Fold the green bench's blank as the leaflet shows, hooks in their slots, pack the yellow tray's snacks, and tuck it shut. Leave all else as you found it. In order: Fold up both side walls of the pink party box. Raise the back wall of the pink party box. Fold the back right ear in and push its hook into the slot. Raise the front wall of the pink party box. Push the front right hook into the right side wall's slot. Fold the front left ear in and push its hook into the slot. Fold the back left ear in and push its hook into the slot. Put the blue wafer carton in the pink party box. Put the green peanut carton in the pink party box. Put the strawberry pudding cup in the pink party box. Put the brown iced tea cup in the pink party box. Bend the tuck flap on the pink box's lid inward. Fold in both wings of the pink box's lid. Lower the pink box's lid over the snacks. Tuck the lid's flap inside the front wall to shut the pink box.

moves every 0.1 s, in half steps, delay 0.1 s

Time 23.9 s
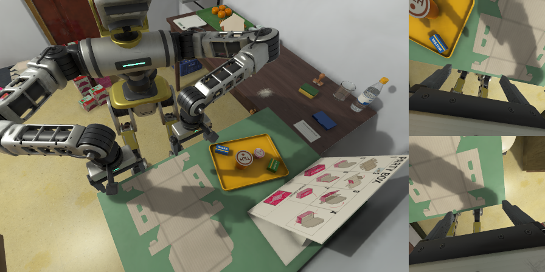C556 R451653308500600500416500445104e381609318 L501653341500600500416500445098e553586390

R496554498500500500460 L496554498500500500460
R496572498500500500460 L497572497500500500460
R497582497500500500460 L497582497500500500469
R497584497 L497582497e495532478
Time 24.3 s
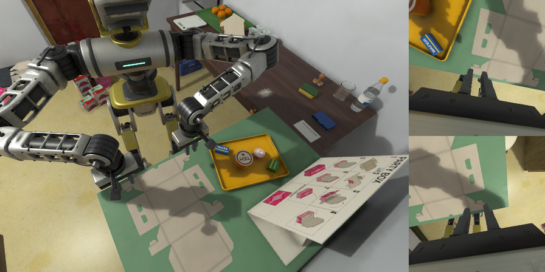C556 R451662308500600500416500445030e379614318 L501662341500600500416500445019e553591387

R495572498 L496570498
R496558498 L498556499
R498542499 L500544500
R500532500 L500532500
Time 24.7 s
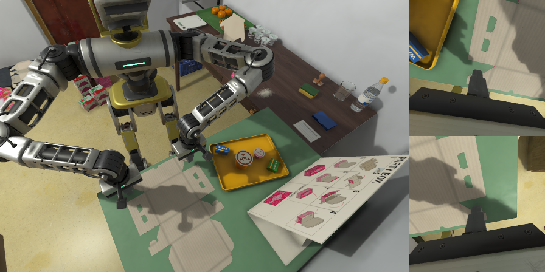C556 R450680307499600500416500445000e379622318 L500680340500600500416500445000e552598382

R500516500 L498516499
L500504500
hold
hold
R500506500 L500506500
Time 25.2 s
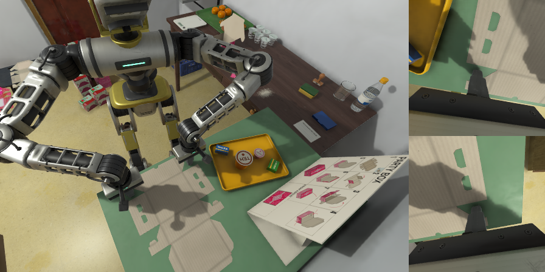C556 R450685307500600500416500445000e379624319 L500685340500600500416500445000e552600381

R499512502 L500512500502502501500
R497510507 L496510505
R494502513501502498500 L493502510
R486502526501504498500e486496502 L487502523500502500500
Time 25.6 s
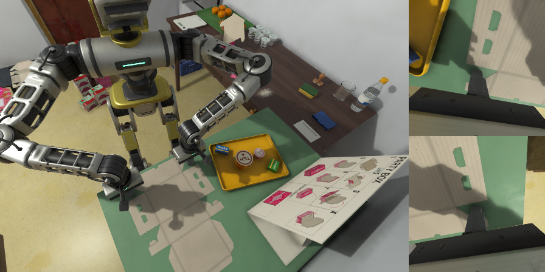C556 R450686308500600500416500445000e379625319 L500686340500600500416500446000e552601381

R480502539500504500500 L486502531500506500500
R478502547500506500500 L485502537500508500500e504490506
R477502551502508501500 L485502537502508501500
R474502556502508501500 L484502541502508501500
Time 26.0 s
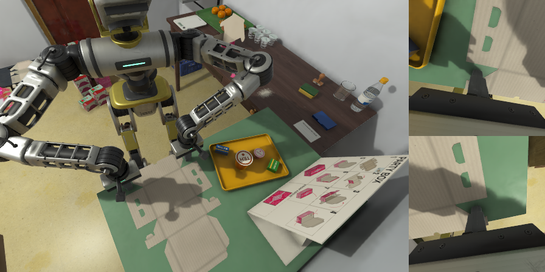C556 R446686315501600500415500448000e374624320 L498686346500600499414500449000e552600382

R476504557500510500500 L485502544502508501500
R477506560500510500500 L486502546500508500500
R476508562502508501500 L486502544500508500500
R478504558502508501500 L486502544500510500500
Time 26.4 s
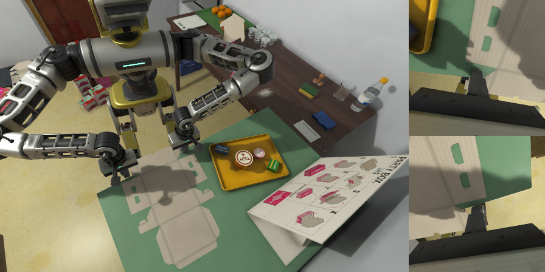C556 R442686326501600499411500454000e369625321 L495686354500600500411500453000e553599383

R480500554500508500500e489498504 L486504544502510501500
R481500555500508500500 L491506540500508500500
R485500552500508500500 L490504537500506500500
R487500549500508500500 L491502533500506500500e498496499
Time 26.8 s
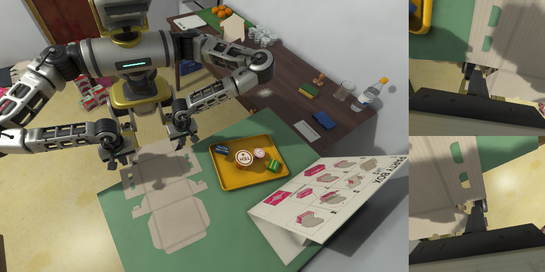C556 R436687340500600500409500460000e366626323 L492687364500600500408500460000e553600384

R487500543502506501500 L493500530500506500500e498494499
R491500535502506501500 L495500526500506500500
R492500527 L497500521501504503500
R491500511509502495500 L504500511504502511500
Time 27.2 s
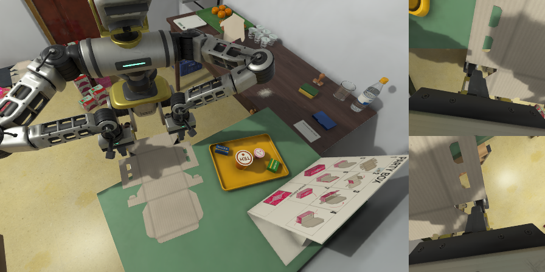C556 R434687350500600500406500465000e367628323 L490687371500600500406500465000e553599384

R489500495518502490500 L513500501507500519500
R484504486523502484500 L520502500508498526500
R480506486524502480500 L523504502506498529500
R476506489523504478500 L525506507504496530500
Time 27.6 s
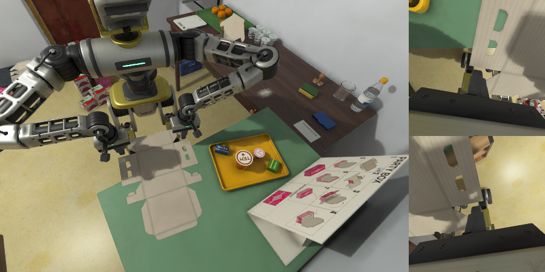C556 R431687350507599511406511467000e357628327 L492687372487599504407489464000e560602393

R476506491523504478500 L526508510503496532500e541544598
R476506489522504477500 L526506510501496531500
R479504488519504478500 L526506505499496530500
R489504480510504478500 L518504490492496523500
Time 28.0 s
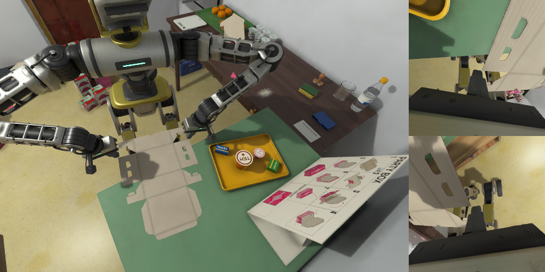C556 R426688348524593528409532473000e341626338 L498688374464593505413469461000e569610414

R504502471498502479500 L513502475484498515500
R511502470491502481500 L510500467482498510500
R515500472490502482500 L508500468481498507500
R510500483494502489500 L504500482
